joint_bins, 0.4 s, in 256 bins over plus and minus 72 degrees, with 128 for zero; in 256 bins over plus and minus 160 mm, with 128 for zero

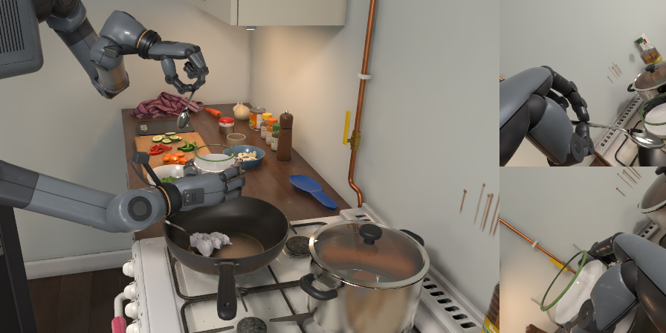R joints 47 18 -76 57 22 33 121, 594 158 232, -30 95 1, 95 30 0, 83, tips 16 -9 122, 28 92 125, 6 90 126, -17 91 122. L joints -5 37 -24 144 -22 -77 54, 494 233 365, 50 12 -86, -83 -20 -52, 0, tips 18 -34 107, 24 -51 109, 6 -44 68, -13 -42 60. Torso joints 886. Camera 1085 -602 627, -44 80 -40, 87 49 3

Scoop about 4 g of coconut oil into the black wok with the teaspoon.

128 128 128 128 128 128 128 182 128 128 128 128 129 128 128 128 128 128 128 128 149 143 134 113 165 150 100 0 128 128 128 128 128 128 128 127 127 128 128 127 129
